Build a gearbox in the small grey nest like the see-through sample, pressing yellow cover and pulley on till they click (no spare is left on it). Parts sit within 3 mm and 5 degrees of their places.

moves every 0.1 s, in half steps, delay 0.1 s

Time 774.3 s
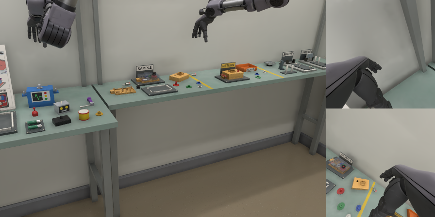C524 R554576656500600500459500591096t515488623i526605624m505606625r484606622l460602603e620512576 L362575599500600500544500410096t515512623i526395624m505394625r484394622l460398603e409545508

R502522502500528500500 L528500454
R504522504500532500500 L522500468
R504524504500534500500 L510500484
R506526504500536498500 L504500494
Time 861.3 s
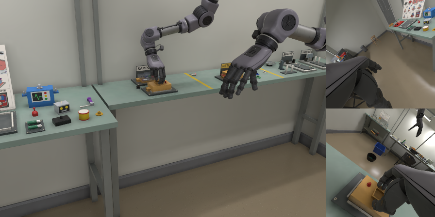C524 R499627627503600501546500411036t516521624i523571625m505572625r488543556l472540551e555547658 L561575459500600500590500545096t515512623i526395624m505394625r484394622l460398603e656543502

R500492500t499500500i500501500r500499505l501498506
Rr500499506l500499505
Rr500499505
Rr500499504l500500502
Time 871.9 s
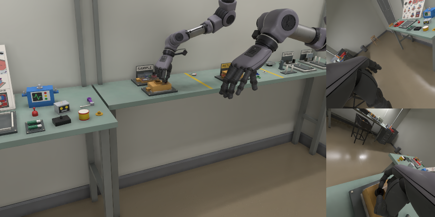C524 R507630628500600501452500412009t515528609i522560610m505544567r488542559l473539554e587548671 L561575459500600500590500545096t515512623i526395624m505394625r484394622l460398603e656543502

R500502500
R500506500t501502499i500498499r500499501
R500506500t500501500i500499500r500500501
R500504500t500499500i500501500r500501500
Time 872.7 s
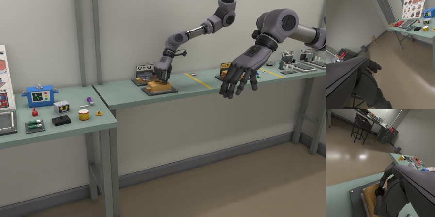C524 R507631628500600500452500412011t515527609i522562610m505544567r488542559l473539554e586548670 L561575459500600500590500545096t515512623i526395624m505394625r484394622l460398603e656543502

R502488504t500496500i500504500
R500490500t500498500i500505500m500500502r500499502l500499502
Rt500501500i500503500m500499504r500498504l500499503
Rt501502500m500499505r500499505l500499504
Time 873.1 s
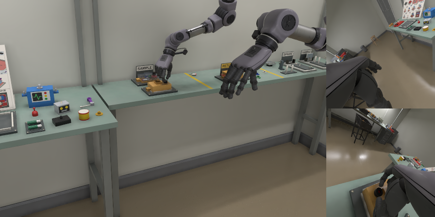C524 R507629628500600501452500412017t515523609i523566610m505544568r488542560l473539555e587547672 L561575459500600500590500545096t515512623i526395624m505394625r484394622l460398603e656543502

Rm500500504r500499504
Rm500500503r500500503l500500502
Rt500502500i500498500
Rt500505500i500495500r500500501
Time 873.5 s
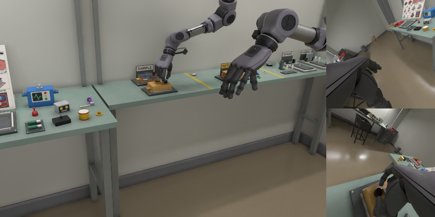C524 R507628628500600501452501412015t516525609i523567610m505544574r489540565l473538559e587547672 L561575459500600500590500545096t515512623i526395624m505394625r484394622l460398603e656543502

Ri500495500
Ri500494500
Rt500502500i500494500
Ri500494500
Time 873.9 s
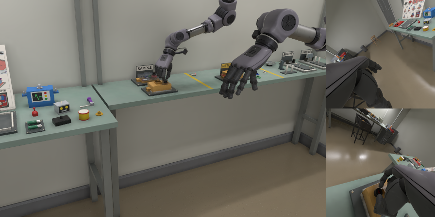C524 R507628628500600501452500412007t516530609i522561610m505543574r489540566l473538559e587547672 L561575459500600500590500545096t515512623i526395624m505394625r484394622l460398603e656543502

Rt500502500i500495500
Rt500503500
Rt500504500
Rt500505500
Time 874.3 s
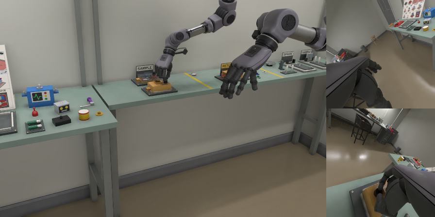C524 R507628628500600501452500412002t516533609i522555610m505543574r489540566l473538559e587547672 L561575459500600500590500545096t515512623i526395624m505394625r484394622l460398603e656543502

Rt500502499i500500499
Rt500503498i500497498m500500499r500500499
Rt500502500i500501500m500500501r500499500
R500502502i500501500
R500506502m500500501r500500501
R498510500
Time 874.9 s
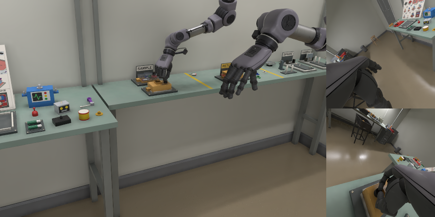C524 R507629628500600501452500412000t516537608i522555609m505543575r489540566l473538559e587547672 L561575459500600500590500545096t515512623i526395624m505394625r484394622l460398603e656543502

R500514498
R502520500i500500501
R504524500t500500501i500499500m500500499r500500499
R506528502t500503499i500497499m500500497r500500497l500500498
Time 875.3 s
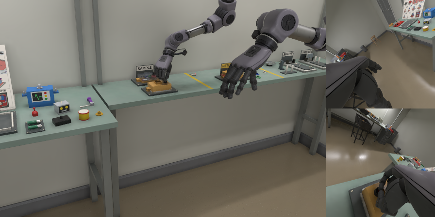C524 R506630628499600500452500412000t516540606i521553607m505543575r489540566l473538559e587547671 L561575459500600500590500545096t515512623i526395624m505394625r484394622l460398603e656543502

R508530502t501508498i500494498
R508528502t501512496i499491496m500500497r500500497l500500497
Rt501512497i499491497m500500497r500500497
Rm500500497r500500497l500500498
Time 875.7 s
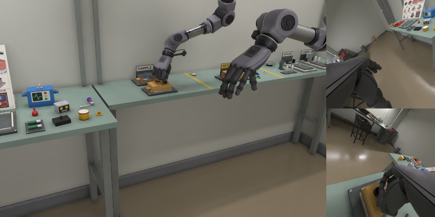C524 R506631628499600500452500412000t516541604i521551605m505543572r489540563l473538557e586548671 L561575459500600500590500545096t515512623i526395624m505394625r484394622l460398603e656543502

Rt502512497m500500497r500500497l500500498
R510524502502500500500
R510514502t501508499i499495499m500499500r500500501l500501500
R510504502t500500502i500502502m500500504r500500504l500500503
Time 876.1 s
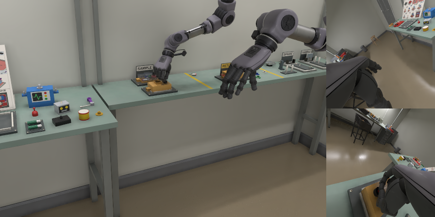C524 R506630628499600500452500412000t516541604i521551605m505544568r489540560l473538555e586548671 L561576459500600500590500545096t515512623i526395624m505394625r484394622l460398603e656543502

R508498502t500490504i501510504m500500506r500500506l500500505
R506492500t499485505i501514504l500499504
R502492500t499483504i501515503
Ri501510501r500500501
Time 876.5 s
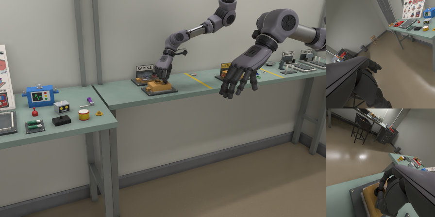C524 R507629628500600501452501412002t516534608i522559609m505543573r489540565l473538559e587547672 L561575459500600500589500545096t515512623i526395624m505394625r484394622l460398603e656543502

Rt500496499i500504500
hold
R500506498
R498512496t500502500i500498500
